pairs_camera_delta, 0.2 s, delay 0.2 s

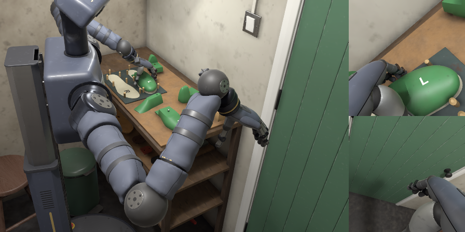R 177 67 981, -5 82 57, 96 -11 25, 96, tips 15 -12 123, 21 106 124, 4 106 125, -13 107 122, -28 104 102. L -147 -179 1806, -4 82 58, -84 28 -46, 96, tips 15 10 123, 21 -103 125, 4 -105 125, -12 -103 122, -28 -102 103. Base. Camera 925, 5 -82 -57

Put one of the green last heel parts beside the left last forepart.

R: position x=+0 y=+0 z=-1 thumb thumb_x=+0 thumb_y=+0 thumb_z=+0 | L: position x=+17 y=-67 z=+4 rotation rx=-0.3 ry=+0.8 rz=+1.3 grip=-11 thumb thumb_x=+0 thumb_y=-7 thumb_z=+1 index index_x=+0 index_y=+9 index_z=+0 middle middle_x=+0 middle_y=+11 middle_z=+0 ring ring_x=+0 ring_y=+9 ring_z=+0 little little_x=+0 little_y=+6 little_z=+3
